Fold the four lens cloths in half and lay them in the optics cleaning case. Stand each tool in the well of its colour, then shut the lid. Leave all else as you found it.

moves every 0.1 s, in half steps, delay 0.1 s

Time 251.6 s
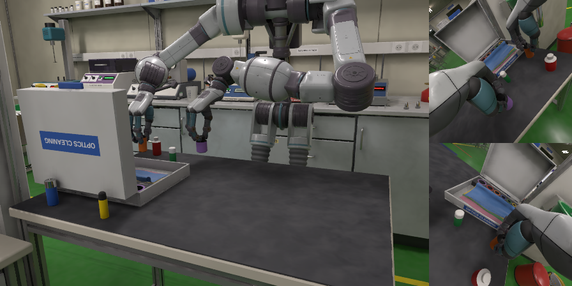C515 R431579559499600500457500410023t521535653i530579655m506577654e426520697 L485576551500600500571500571021t521465653i530424654m506423654e604534512

R487466478t501511497 L481466456t501490498i500507498m500504499e494474482
R485474474 L476472447e494474482
R485482474 L474480444e495476484
R483490471 L472488440e496478486
R482496466 L470494437498500501500e497480488
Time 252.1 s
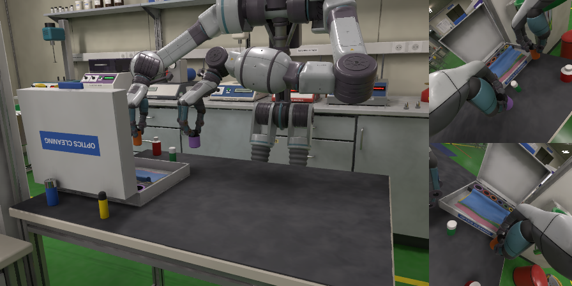C515 R428572552500600500457500410022t521536653i530579655m506577654e423519691 L479569538500600500571500571020t521465653i530425654m506423654e602527507

R481500460 L465498430e495482487
R476500456 L461498423e491480489
R473500451 L457498416499500503500e488480488
R474498448497500499500 L454496411e485478490
R473500446 L456500410e482480492
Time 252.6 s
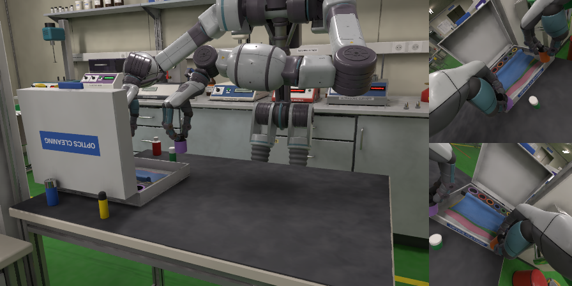C515 R422572541500600500457500410022t521536653i530579655m506577654e423525680 L469568518500600500571500570020t521465653i530425654m505423654e599521504

R470498446 L454496406498500504500e477478493
R471500447 L454498406e474480492
R474500448 L453500409e469482495
R476498451 L455498413e468480498
R478498455 L458498418497500502500e467480499
